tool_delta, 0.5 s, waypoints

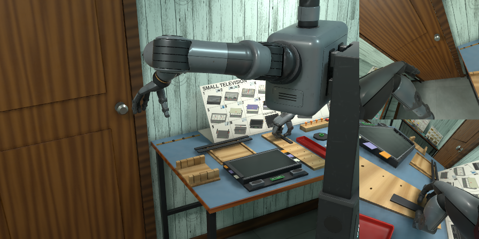R 461 953 1961, 0 100 1, -98 0 -22, 9, tips 17 29 108, 26 64 109, 6 44 75, -13 41 67. L -123 581 1464, -1 100 -1, 81 0 -59, 96, tips 17 13 122, 29 -106 123, 6 -107 125, -18 -107 121. Base. Camera 968, -2 39 92, 100 5 0

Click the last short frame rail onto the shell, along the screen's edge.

R500499500500500500494t500504500i499495500m500500500r500500500 L500500500 B500500500
